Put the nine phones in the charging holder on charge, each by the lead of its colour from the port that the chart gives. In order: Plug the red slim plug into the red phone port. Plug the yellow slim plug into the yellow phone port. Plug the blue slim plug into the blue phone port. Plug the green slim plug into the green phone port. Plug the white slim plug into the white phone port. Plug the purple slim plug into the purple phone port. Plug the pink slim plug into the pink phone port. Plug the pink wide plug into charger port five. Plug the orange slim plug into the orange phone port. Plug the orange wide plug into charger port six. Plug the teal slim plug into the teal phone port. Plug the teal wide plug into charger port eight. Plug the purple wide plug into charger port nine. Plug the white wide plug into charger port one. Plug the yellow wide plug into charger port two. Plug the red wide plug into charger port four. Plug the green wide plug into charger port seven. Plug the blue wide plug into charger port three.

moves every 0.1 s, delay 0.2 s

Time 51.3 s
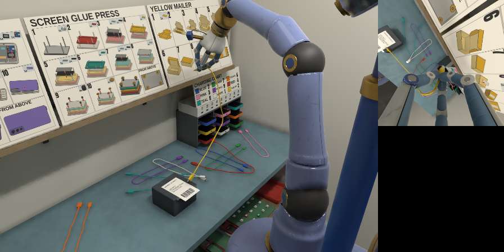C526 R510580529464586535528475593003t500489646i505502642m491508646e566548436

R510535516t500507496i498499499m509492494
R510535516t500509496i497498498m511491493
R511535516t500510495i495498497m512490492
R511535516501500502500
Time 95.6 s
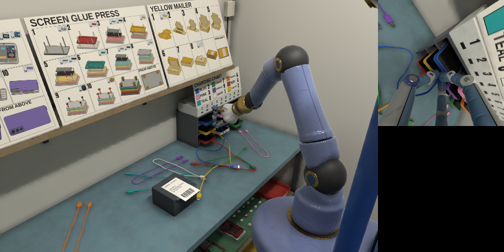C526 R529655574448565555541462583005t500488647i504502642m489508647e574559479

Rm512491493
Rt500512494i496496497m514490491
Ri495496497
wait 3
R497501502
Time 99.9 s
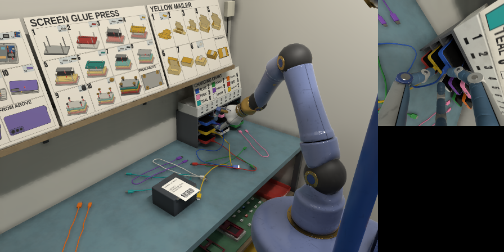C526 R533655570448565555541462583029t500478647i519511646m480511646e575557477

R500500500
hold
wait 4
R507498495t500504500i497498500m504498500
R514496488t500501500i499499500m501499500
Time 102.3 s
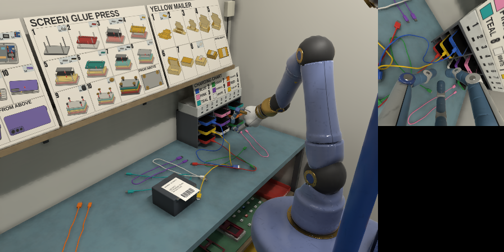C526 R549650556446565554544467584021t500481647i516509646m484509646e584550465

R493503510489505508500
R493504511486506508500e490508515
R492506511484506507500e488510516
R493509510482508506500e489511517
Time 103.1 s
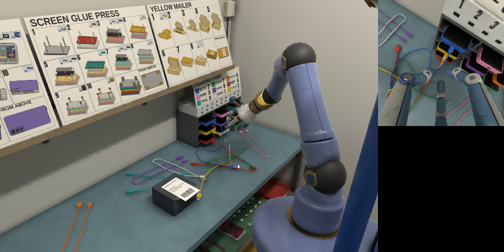C526 R543657564443575532564517575021t500481647i516509646m484509646e577559480

R507518506476517495500e490516517
R511518506478518493500e489517517
R513518506480519490500e489518515
R515517505481520488500e489518514
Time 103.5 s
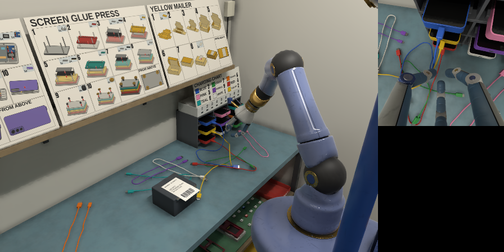C526 R547665567454587516581534548021t500481647i516509646m484509646e572566488

R517515505484521486500e489517513
R517513506487521486500e490516511
R517510506490520486500e491515510
R516508505492518486500e492513508
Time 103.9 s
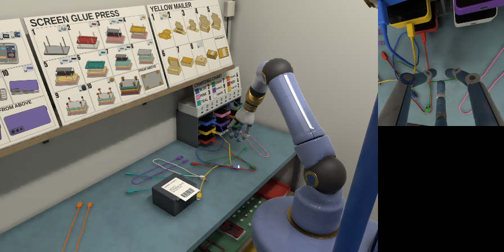C526 R556673569477597503597523507021t500481647i516509646m484509646e567574494

R514506505495515488500e493512507
R512505505497513490500e494510505
R509503503498510492500e495508504
R506501502499506494500e496505502
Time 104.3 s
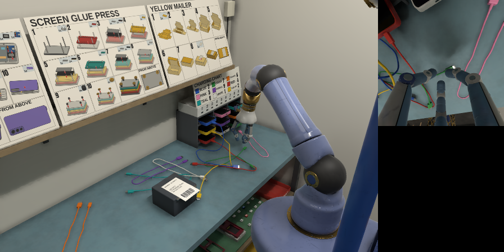C526 R562675571492600498599508486021t500481647i516509646m484509646e565579497

R504501501499503496500e498503501
hold
hold
hold
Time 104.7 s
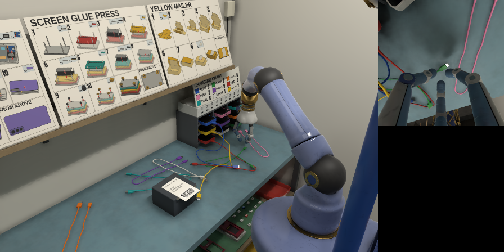C526 R564676571498600497598501480021t500481647i516509646m484509646e564581498

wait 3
R501510499500494500500
R502519499500489500500
R501518499500492500500
R500512499
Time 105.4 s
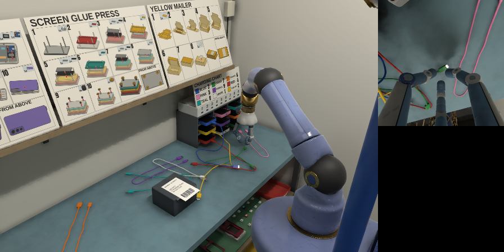C526 R564681571498600497599501490021t500481647i516509646m484509646e564583499

R499509499
R500508500
R500505500
hold
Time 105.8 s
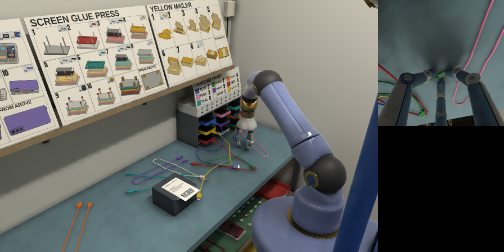C526 R564684571498600497600501491020t500481647i515509646m484509646e564584500

hold
Ri501500501
hold
Ri501500502
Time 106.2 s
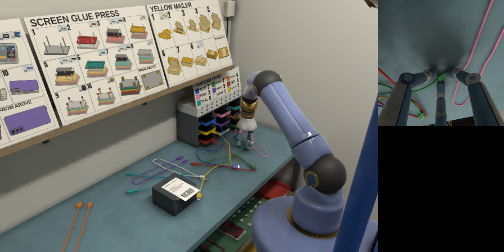C526 R564684571499600498600501491020t500481647i515509646m484509646e564584500

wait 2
R499499499
R499495499i502501502
R500495499
Ri500500499
R501501500
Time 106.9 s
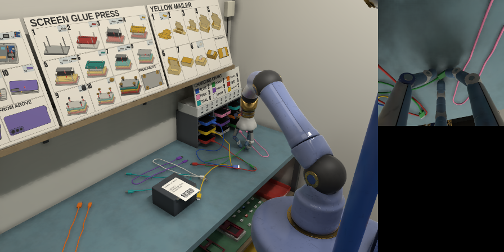C526 R564683571499600497600501491021t500481647i517510648m484509646e564583500

R501504500
R500505500
R500505500
hold
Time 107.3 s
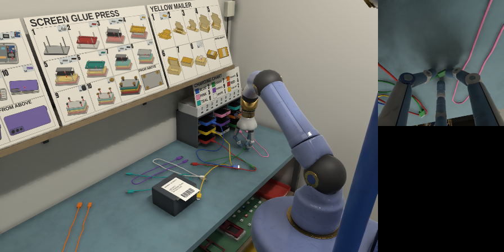C526 R564684571498600497600501491021t500481647i516509646m484509646e564584500

hold
Ri500500501
hold
hold
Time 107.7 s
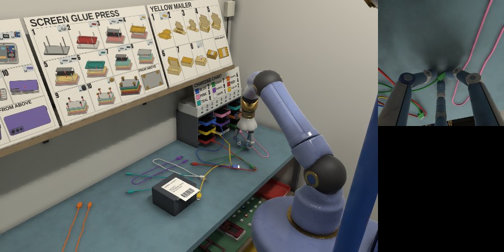C526 R564684571499600497600501491021t500481647i516509646m484509646e564584500

hold
hold
hold
R499498499
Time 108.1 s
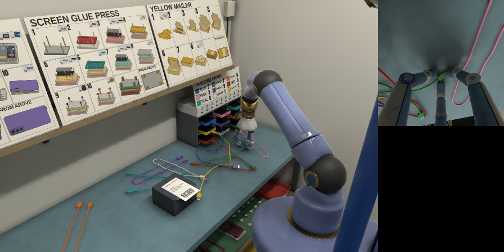C526 R564684571499600498600501491021t500481647i516509646m484509646e564584500

R500495499i500500502
R501495500
R502498502i500499500
R501502502i500500499
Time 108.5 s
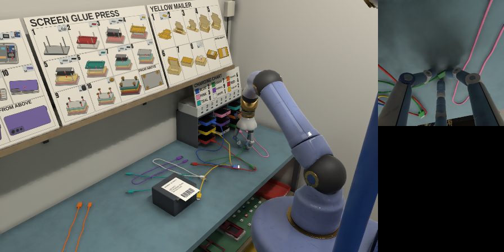C526 R564683571499600497600501491021t500481647i516509648m484509646e564583500

R500505500i500500499
R500505500
R500505500
hold
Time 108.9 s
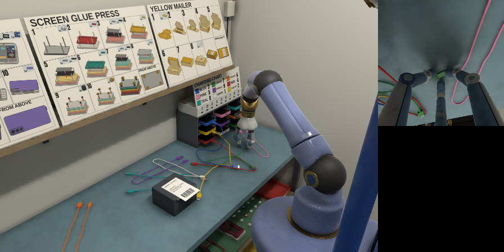C526 R565684571498600497600501491021t500481647i516509647m484509646e564584500

hold
R500502499
R500503500
hold
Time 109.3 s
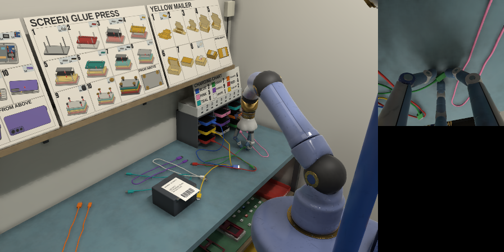C526 R565685572498600497600501491021t500481647i516509646m484509646e564585501

hold
hold
hold
hold
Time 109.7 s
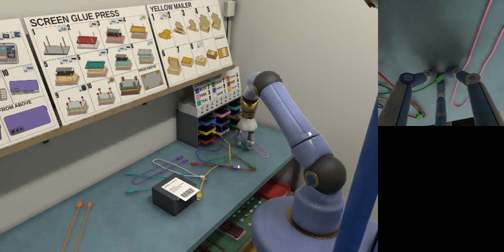C526 R565685572498600497600501491020t500482647i515509646m484509646e564585501

Rt500505500i497498501m504498500
hold
R499502498503496499500t500505500m504497500
R498501497509490495500t500502500i496498500m502499500
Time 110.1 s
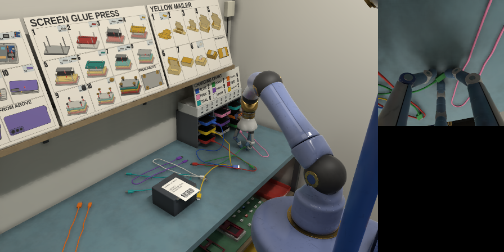C526 R565685572499600498600501491017t500484647i514508646m486508647e564585501

R497500497513483493500t500503498i497498498m504498498
R497500497514474494500t500504498i494496497m506496497
R498500498511467496500t500504498i496497497
R499500499505464498500i498499499
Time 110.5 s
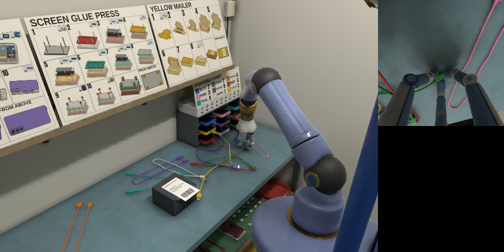C526 R564685571505599512599494510012t500486646i512507646m488508647e561577493

R499500500501462500500
R499500500500462500500
R499500500500462501500i501500500m504495497
R498500500500462501500
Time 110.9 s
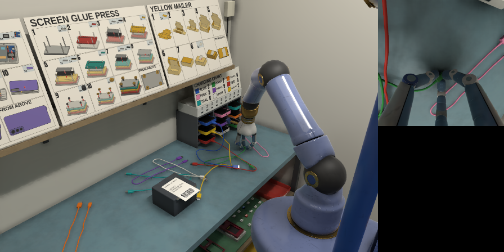C526 R563685571496598520574489566010t500487646i509505645m488508646e570573494

R499500500500462501500
R499500499500462500500i500501500m503494497
R500500499500462500500
R500500499499462501500
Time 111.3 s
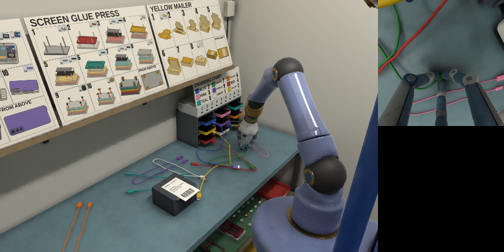C526 R562685571487598516532489594010t500487646i510506645m488508646e581573497

R500500499499465501500
R500500499500471501500
R500500500500481500500
R500500500i498498499
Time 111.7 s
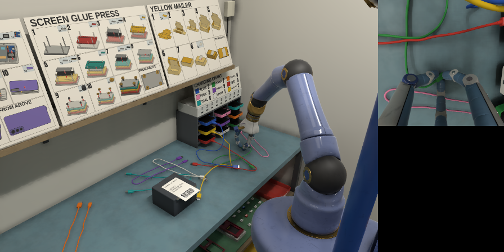C526 R562685570480598506478490597010t500487646i510506645m488507646e589576501

hold
Ri499499500
hold
hold
